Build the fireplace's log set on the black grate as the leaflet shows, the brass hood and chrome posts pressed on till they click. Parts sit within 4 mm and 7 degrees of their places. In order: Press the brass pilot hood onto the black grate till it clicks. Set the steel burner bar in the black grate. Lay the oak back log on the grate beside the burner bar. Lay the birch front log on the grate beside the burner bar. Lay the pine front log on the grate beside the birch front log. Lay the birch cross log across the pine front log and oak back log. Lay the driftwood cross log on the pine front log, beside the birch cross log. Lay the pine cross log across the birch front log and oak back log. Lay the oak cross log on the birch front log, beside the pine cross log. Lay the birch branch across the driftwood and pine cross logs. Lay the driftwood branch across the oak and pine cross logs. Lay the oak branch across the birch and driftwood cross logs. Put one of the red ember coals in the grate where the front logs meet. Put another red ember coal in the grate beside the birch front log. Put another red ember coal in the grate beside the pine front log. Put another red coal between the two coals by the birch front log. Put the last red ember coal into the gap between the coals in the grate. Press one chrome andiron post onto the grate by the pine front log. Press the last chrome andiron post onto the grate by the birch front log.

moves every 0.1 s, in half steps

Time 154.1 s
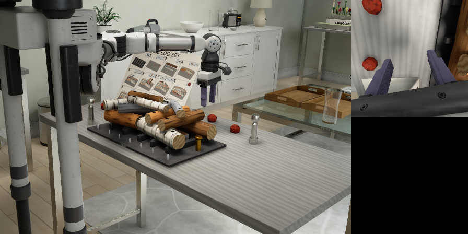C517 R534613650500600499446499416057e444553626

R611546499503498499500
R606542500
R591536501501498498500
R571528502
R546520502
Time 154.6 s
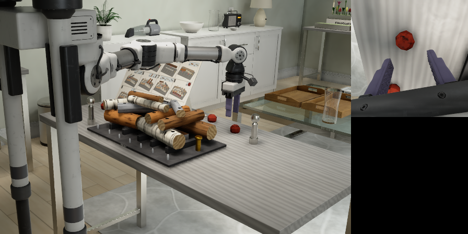C517 R556623650500600499447499415057e470559619

R530512500
hold
hold
hold
hold
hold
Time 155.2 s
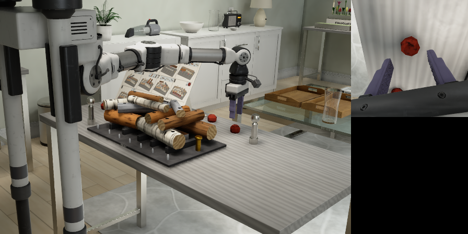C517 R559624650500600500447500415057e475560617

R500510500502500501500
R501522498
R501544496
R501558496
R501560498
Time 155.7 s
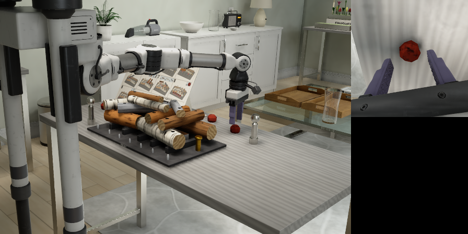C517 R559631650500600500447500415057e475564616

R500548500
R500532500
R500518500
hold
hold
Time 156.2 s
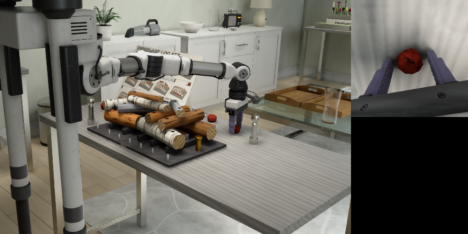C517 R559639649500600500448500415057e476568616

R500500500500500500460
R500500500500500500460
R500500500500500500460
R500500500500500500460
R500500500500500500461
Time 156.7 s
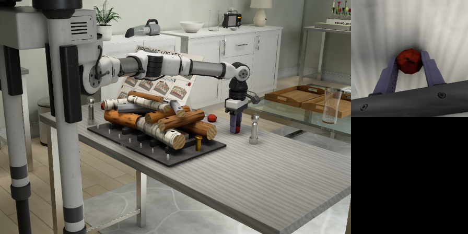C517 R559639650500600500448500415038e476568616

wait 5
R497492497
R489484494498498499500
R477468492498496499500
R464454487
R454434481500494500500
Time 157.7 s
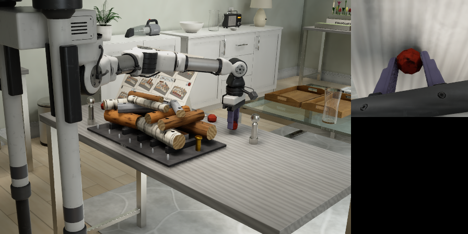C517 R555633648500600500449500414038e470564619

R443422475500494500500
R437414473499492502500
R434410472497492501500
R434410472497492501500
R430412471497492501500
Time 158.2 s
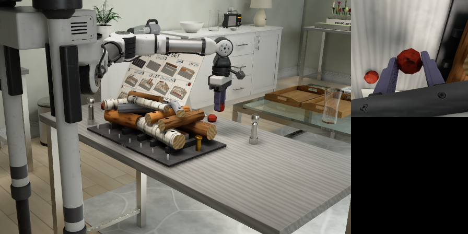C517 R540612641500600500454500411038e451552625

R426424469499492502500e423464507
R420438467499490502500
R413456465498490499500
R404470459498490499500
R397486457497488501500
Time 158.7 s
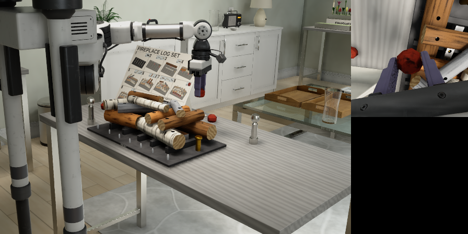C517 R519598633501600501461501408038e429545625

R395496456497488501500
R393500455497488501500
R391500455499488502500
R391500455499486502500
R391500455498486499500
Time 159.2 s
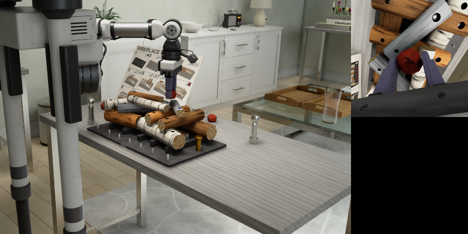C517 R492597621500600501471501404038e402543619

R391500455498488499500
R393502455497488501500e396512446
R402510461497488501500
R413522465497490501500
R429538473500492500500
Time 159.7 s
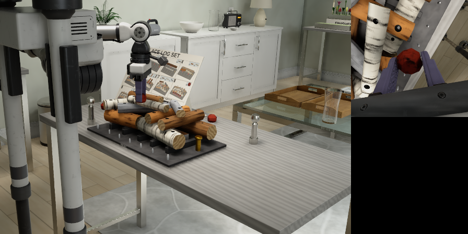C517 R467599611500600500481500402038e377546605

R448552479500494500500
R471558487
R486556493
R494542498
R498528499
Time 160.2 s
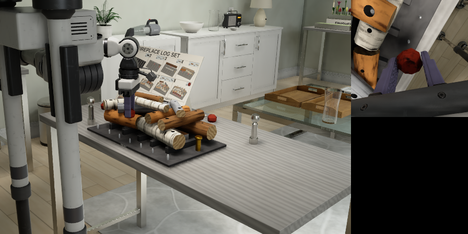C517 R460612608500600500484500401038e370553600

hold
R500504500
hold
hold
R500510500499500502500
R499522502
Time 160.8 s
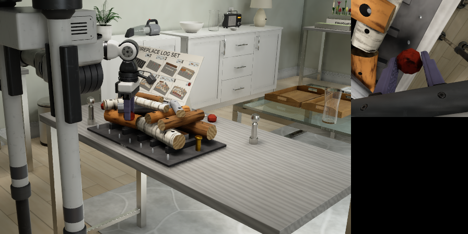C517 R460614608500600500484500401038e370554600

R499544502
R499560502
R499566502
R499560502
R499542502
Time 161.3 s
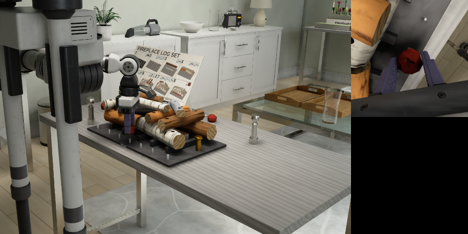C517 R460627608500600499484499401038e370560601

R500524500
hold
hold
hold
R498500499
R498502499502500501500
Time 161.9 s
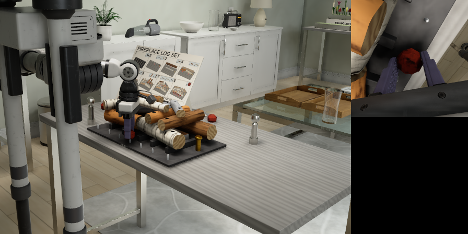C517 R460630608500600500484499401038e370562601

R500506500
R500508500
R500510500
R498512499
R497514501
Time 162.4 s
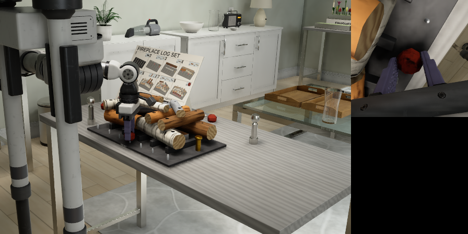C517 R460632608500600501484501401038e370562601

R497512501e500512500
R498510499
R497512501
R497512501
R497512501
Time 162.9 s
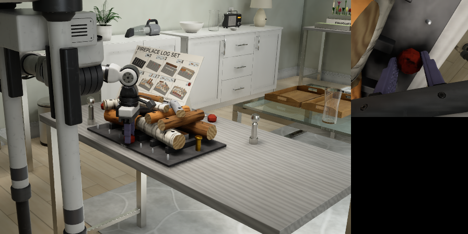C517 R460635608500600500484500401038e370564601

R497512501
R500500500
hold
hold
hold
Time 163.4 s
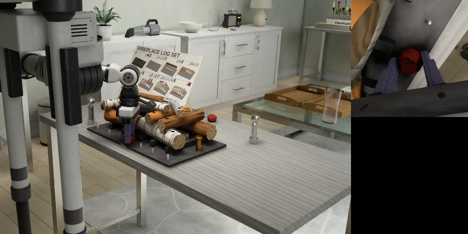C517 R460635608500600500484500401038e371564601

R497500501
hold
R497500501500500500510
R497500501500500500509
hold
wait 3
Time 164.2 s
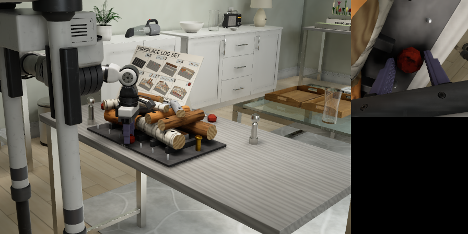C517 R460635608500600500484500401047e370564601

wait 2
R500490500
R501478498
R501456498
R502434501
R501410503
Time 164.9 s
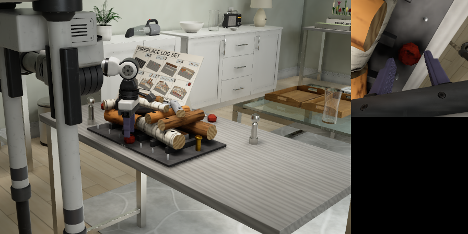C517 R460627608500600500484500401047e370560601

R505396504
R516394510500498500500
R529400521
R546416538
R560430551498498499500
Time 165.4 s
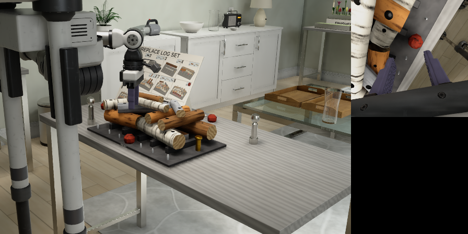C517 R464602612500600501485500401047e375547603

R577446564500496500500
R584458573500496500500
R591468577500496500500
R591476577500496500510
R593486578502496501500
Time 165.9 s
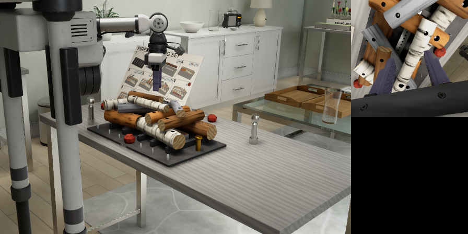C517 R485592630499600499488499401047e396541616

R593494580503496499500
R594498582503496499500
R594500582503496499500
R594504582503494499500
R591510579
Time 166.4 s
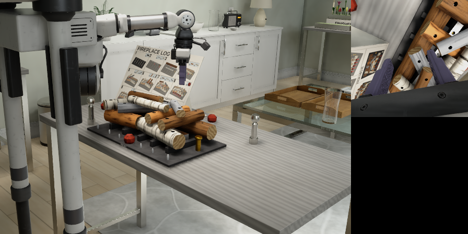C517 R508591650500600499492499400057e422541623

R584526575503496499500
R578544568
R568566560502496501500
R560584553
R551596548
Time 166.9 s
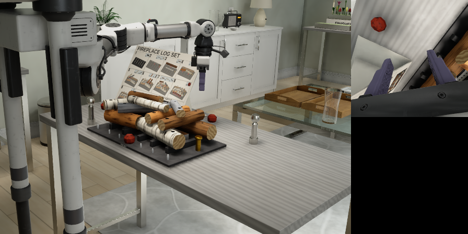C517 R527603665499600499495499400057e447548625

R546598544503498499500
R538588537
R532572530
R520550520
R512530513
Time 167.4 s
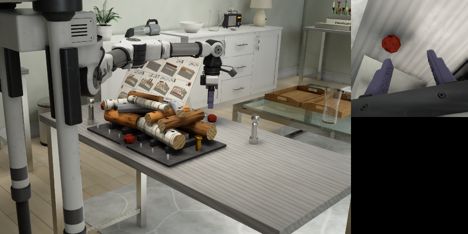C517 R536622673500600499496499400057e462559622

R504514506
R501506503502498501500
hold
hold
hold
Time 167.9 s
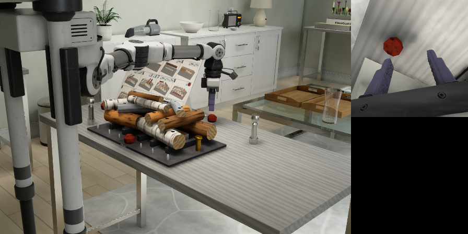C517 R536624674499600500497500400057e463560621

B504500500
B515500500
B527501500
B532501499
B523501499
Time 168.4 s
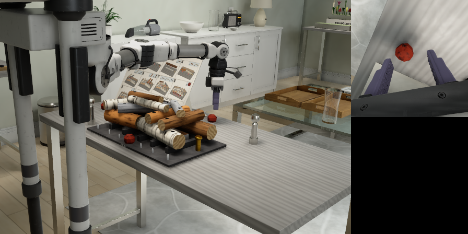C517 R543624680499600500497500400057e469560627

hold
hold
hold
hold
hold
